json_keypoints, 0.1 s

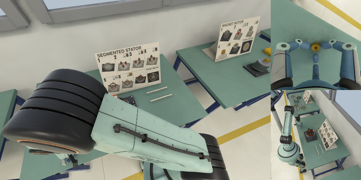R 207 465 14, 1 1 -100, 7 100 1, 36, tips 0 -26 132, 22 13 133, -22 13 132. Base. Camera 36 187 698, 53 -18 -83, -32 -95 0
{"arm": {"points": [206.5, 463.9, 134.3, 205.4, 437.0, 14.1, 209.2, 492.5, 14.5], "thumb": [0.0, -26.2, 132.5], "index": [22.2, 12.8, 132.8], "middle": [-22.3, 12.6, 132.4]}, "base": [0.0, 0.0, 0.000]}

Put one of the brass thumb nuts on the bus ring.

{"arm": {"points": [206.4, 463.8, 124.7, 205.3, 436.8, 4.4, 209.1, 492.6, 4.9], "thumb": [0.0, -26.0, 132.4], "index": [22.9, 13.0, 133.2], "middle": [-22.7, 12.5, 132.3]}, "base": [0.1, 0.1, 0.000]}
